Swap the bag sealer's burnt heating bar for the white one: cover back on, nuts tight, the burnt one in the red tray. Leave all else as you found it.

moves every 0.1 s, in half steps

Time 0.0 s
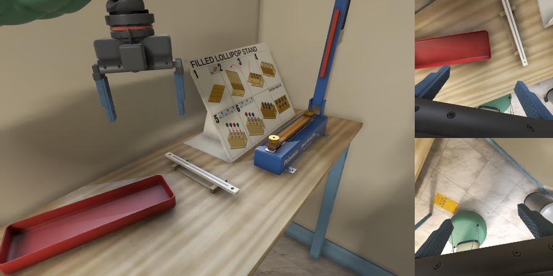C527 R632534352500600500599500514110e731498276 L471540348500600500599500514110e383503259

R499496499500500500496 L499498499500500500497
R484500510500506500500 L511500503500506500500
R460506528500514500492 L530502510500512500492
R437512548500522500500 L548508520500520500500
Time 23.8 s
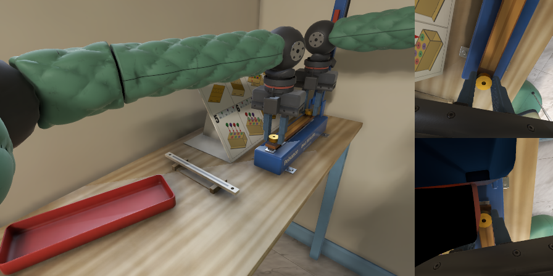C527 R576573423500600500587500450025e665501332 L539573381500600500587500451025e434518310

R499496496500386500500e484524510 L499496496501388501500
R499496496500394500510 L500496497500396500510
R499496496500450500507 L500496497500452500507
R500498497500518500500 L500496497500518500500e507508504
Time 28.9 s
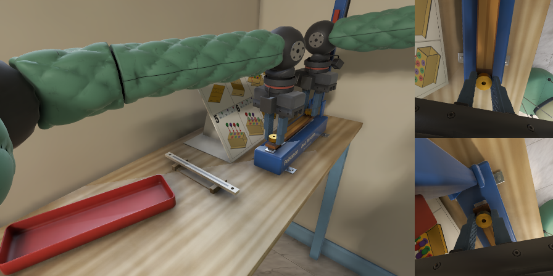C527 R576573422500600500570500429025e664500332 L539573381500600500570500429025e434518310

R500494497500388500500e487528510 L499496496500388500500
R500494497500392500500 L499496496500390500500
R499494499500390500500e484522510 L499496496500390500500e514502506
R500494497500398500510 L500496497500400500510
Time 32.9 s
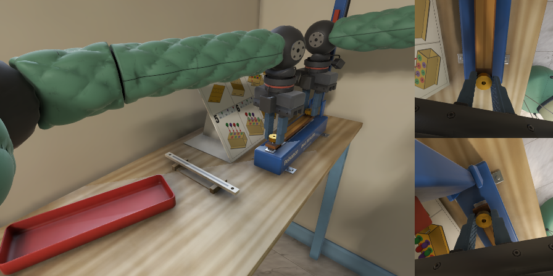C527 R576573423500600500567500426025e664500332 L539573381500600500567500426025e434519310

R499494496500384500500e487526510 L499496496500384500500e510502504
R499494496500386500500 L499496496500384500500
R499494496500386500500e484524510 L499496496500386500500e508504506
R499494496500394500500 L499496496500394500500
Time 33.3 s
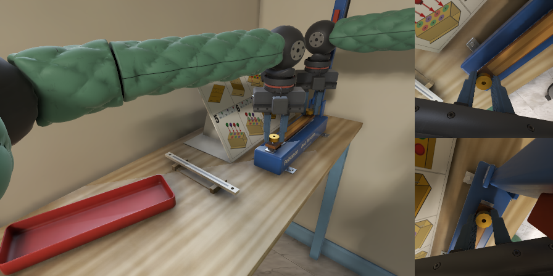C527 R576573423500600500600500498025e665503332 L538573381500600500600500498025e434517310

R499494496500430500500 L500496497500430500500
R500496497500470500500
L500496497500496500500
hold
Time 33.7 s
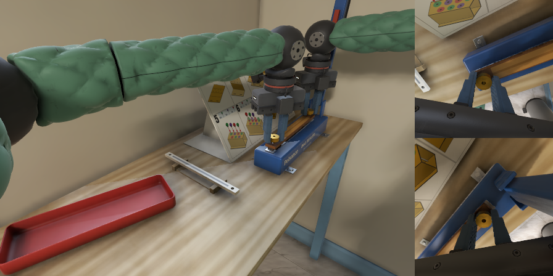C527 R576573423500600500598500521025e666505332 L538573381500600500598500520025e434517310

hold
R499496496500518500510e480506508 L500496497500516500510
R499496496500538500507 L500496497500538500507
R499496496500570500500e479502507 L500496497500570500500e508508509
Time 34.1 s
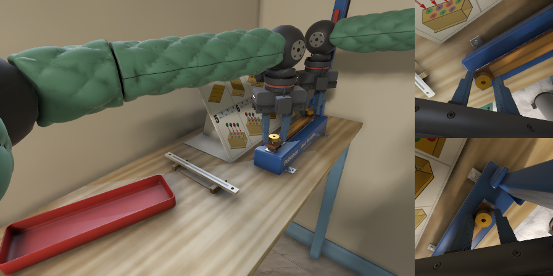C527 R576573422500600500600500503032e666504332 L539573381500600500600500502035e434518310

R499496499500598500500 L500498497500596500500
R497496500500614500500e477498508 L499498499500612500500e508512503
R499498499500614500500 L497500497500616500500
R499496499500616500500e480496506 L497498497500616500500
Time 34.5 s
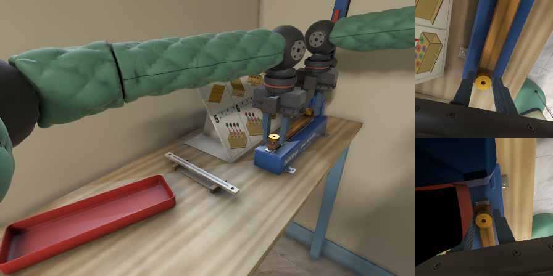C527 R576573422500600500572500430032e665501332 L539573381500600500571500430032e434518310

R499496496500616500500 L500498497500616500500
R499494499500614500500e477494506 L499494499500614500500e508510506
R500496497500604500488 L499496499500604500488
R499494499500548500500 L499496499500548500500
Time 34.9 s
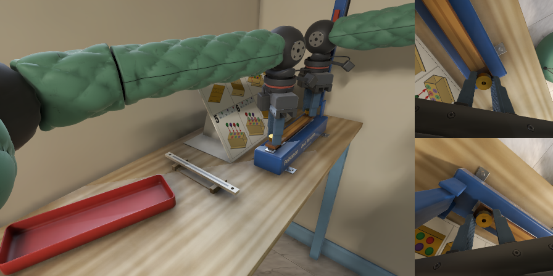C527 R576573422500600500504500400025e664498332 L539573381500600500504500400025e434519310

R500496497501482499500 L500496497500482500500
R500496497501428499500e486520508 L500496497500428500500e507502507
R499496496500402500500 L500496497500402500494
R497496497500392500500e487526510 L499496499500392500500e508502503
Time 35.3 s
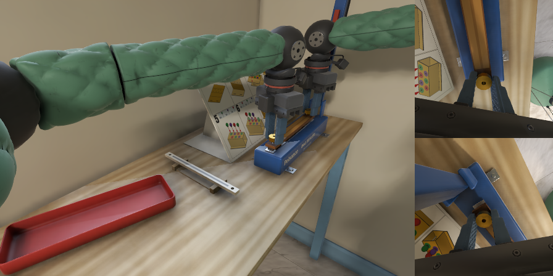C527 R576573423500600500554500416025e664500332 L539573381500600500554500416025e434519310

R497496497500388500500 L500496497500388500500
R497496497500388500500e487526510 L500496497501390501500e507502501
R499496496499386501500 L500496497500388500500
R499496496500388500500e484524510 L500496497500388500500e507502504
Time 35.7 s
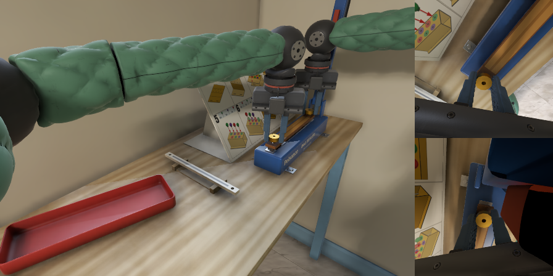C527 R576573423500600500598500480025e665503332 L538573381500600500598500480025e434518310

R499496496500402500510 L500496497500400500510
R499496496500454500507 L500496497500454500507
R499496496500518500500e482512510 L500496497500520500500
R499496499500574500500e477498508 L500496497501574499500
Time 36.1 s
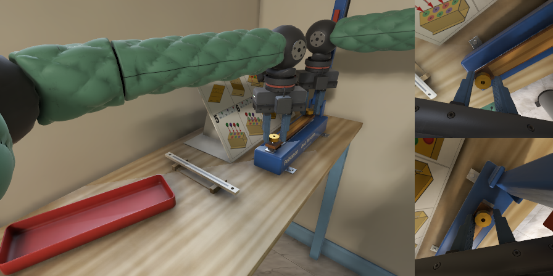C527 R576573422500600500600500497032e666504332 L539573381500600500600500496032e434517310

R499496499500602500500 L497498497501600499500
R499496499500612500500e477500508 L496498499500612500500e507516504
R499498499500612500500 L499498499500614500500
R499496499500616500500e477496508 L500496497500616500500e508510503
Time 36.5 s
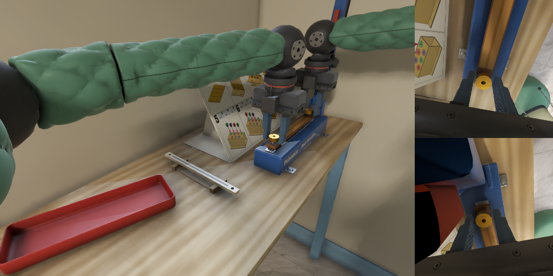C527 R576573423500600500567500426032e665501332 L539573381500600500567500426032e434518310

R500496497500616500500 L500498497500616500500
R499496496500614500500e480496506 L499494499500614500500
R499498496500602500488 L499498499500602500488
R499496499500548500500 L499496499500546500500e506504503
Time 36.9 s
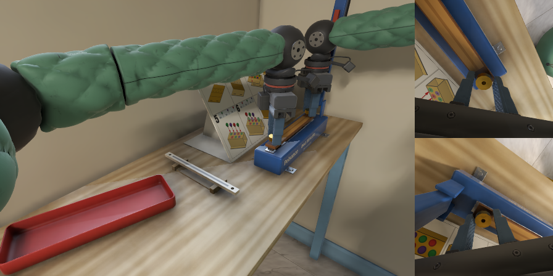C527 R576573422500600500498500400030e664498332 L539573381500600500498500400032e434520310

R499496499500480500500 L499498499500480500500
R500496497500426500500e486518508 L500496497501428501500
R500496497500398500500 L499496499501398501500
R500496497500386500494e487526510 L499496499500384500500e507506504
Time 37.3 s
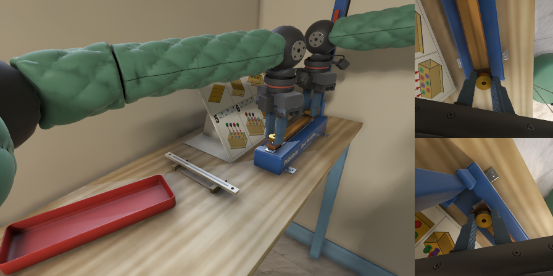C527 R576573423500600500550500414025e664499332 L539573381500600500550500413025e434519310

R500496497500386500500 L500496497501384499494
R499496496500384500500e487528510 L500496497501384499500e507504504
R499496496500382500500 L499496496500384500500
R497496497500386500500e484524510 L499496496500386500500e508502503
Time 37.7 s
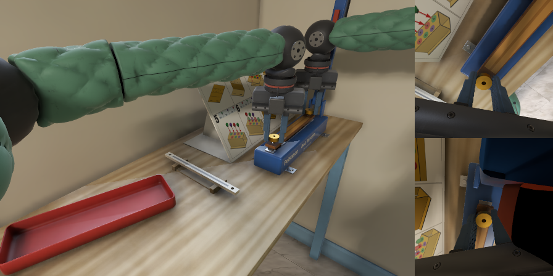C527 R576573423500600500598500479025e665503332 L538573381500600500598500478025e434518310

R500496497500396500510 L500496497500396500510
R500496497500454500507 L500496497500452500507
R500496497500520500500 L500496497500520500500
R497496497500572500500e479500507 L500496497500572500500e508512506
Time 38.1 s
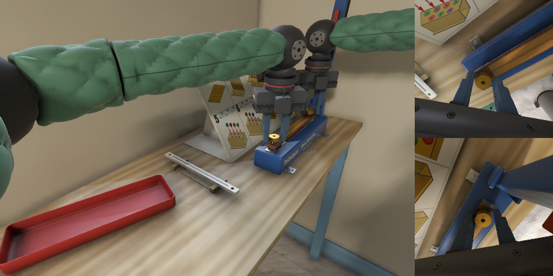C527 R576573422500600500600500497032e666504332 L539573381500600500600500496032e434517310

R497496497500602500500 L499498499500602500500
R496496499500612500500e479496507 L499498499500612500500e508514503
R499498499500614500500 L497498497500616500500
R499496499500612500500e479496507 L497496497500614500500e508512503
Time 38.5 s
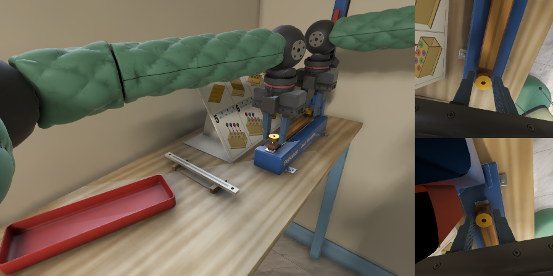C527 R576573422500600500568500426032e665501332 L539573381500600500567500426032e434518310

R500496497500614500500 L500498497500614500500
R500494497501618499500e479496507 L500496497500616500500e508512503
R500496497501606499488 L500496497500604500488
R497496497500546500500 L499494499500546500500
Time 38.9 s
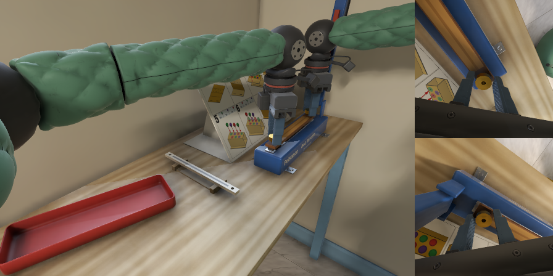C527 R576573422500600500498500400032e664498332 L539573381500600500498500400032e434519310

R499498499500480500500e483514508 L499498499500482500500
R499498499500426500500 L499498499500428500500e506502503
R500498497500398500500 L499496499500398500500
R500498497500386500500e490532510 L499496499500386500500
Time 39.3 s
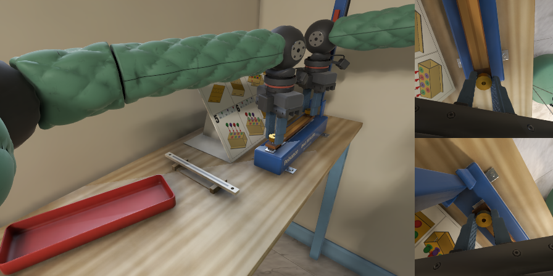C527 R576573422500600500550500413025e664500332 L539573381500600500550500413025e434519310

R500496497500386500494 L500496497500386500500
R499498499500384500500e489526508 L499496496500384500500e507502501
R499498499500384500500 L497496497500384500494
R499496496500386500500e484522510 L500496497500386500500e506500503
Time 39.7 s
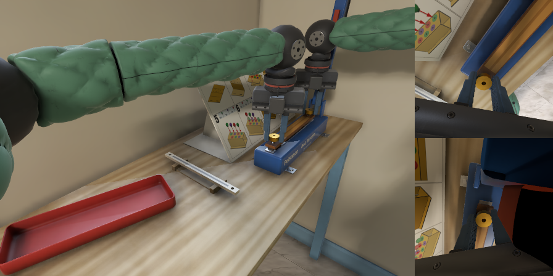C527 R576573422500600500598500480025e665503332 L538573381500600500598500479025e434518310

R499496496500394500500 L500498497500394500500
R499494499500432500500 L500494497500432500500
R499490499 L500490497
hold
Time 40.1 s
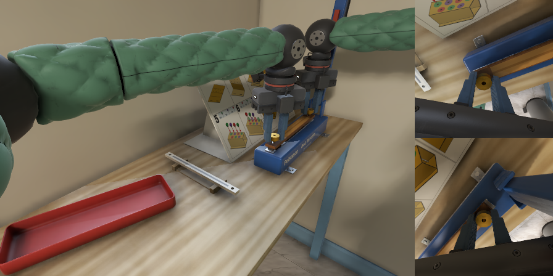C527 R576572423499600499598501520025e666505332 L539572381500600500598500520025e434517310

R499492496501500499500
hold
R499496499
R499494499 L499492496
